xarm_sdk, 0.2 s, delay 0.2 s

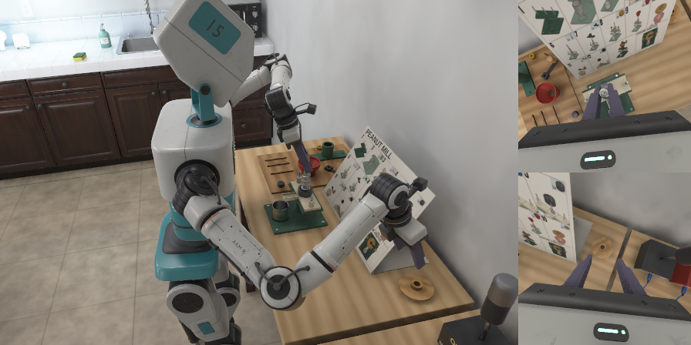R 573 -333 181, 39 16 -91, 36 -93 0, 60. L 381 58 204, 37 -4 -93, -13 -99 0, 16. Base. Camera 171 -1033 924, 4 83 -56, 100 -7 -3
right.set_servo_cartesian([572.7, -333.4, 180.9, -179.7, -25.0, 21.0])
right.set_gripper_position(401)
left.set_servo_cartesian([381.2, 58.4, 203.8, -179.8, -22.0, -7.3])
left.set_gripper_position(109)
base.move(0.0, 0.0, 0.0)

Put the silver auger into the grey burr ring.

right.set_servo_cartesian([572.6, -333.5, 180.7, -179.7, -25.0, 21.0])
left.set_servo_cartesian([381.2, 58.4, 200.9, -179.7, -22.1, -7.4])
left.set_gripper_position(202)
